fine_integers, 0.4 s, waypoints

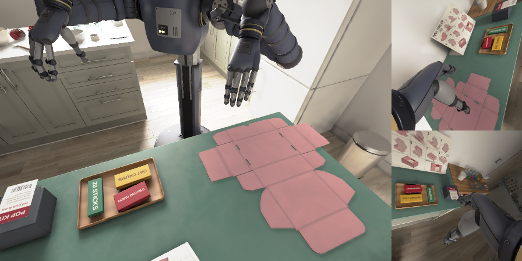R 605 -77 1188, 0 0 -100, 100 0 0, 96, tips 15 -12 123, 21 106 124, 4 106 125, -13 107 122, -28 104 102. L 473 367 1126, 0 0 -100, -100 0 0, 96, tips 15 12 123, 21 -106 124, 4 -106 125, -13 -107 122, -28 -104 102. Base. Camera 955 418 1419, -68 -24 -70, -33 95 0
60519,-7672,118829,-22194,-22208,31,9600,1495,-1202,12307,2111,10564,12424,395,10633,12533,-1254,10668,12163,-2814,10436,10223,47302,36672,112589,22205,-22196,-17,9600,1510,1204,12307,2107,-10568,12423,401,-10621,12530,-1250,-10690,12154,-2810,-10439,10221,0,0,0

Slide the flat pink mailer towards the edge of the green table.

60583,-7739,118914,-22218,-22202,9,9600,1492,-1200,12307,2112,10562,12425,393,10631,12533,-1256,10666,12164,-2815,10434,10224,47293,36551,112637,22213,-22210,7,9600,1510,1204,12307,2107,-10568,12423,401,-10621,12530,-1250,-10690,12154,-2810,-10439,10221,-10832,-823,1582
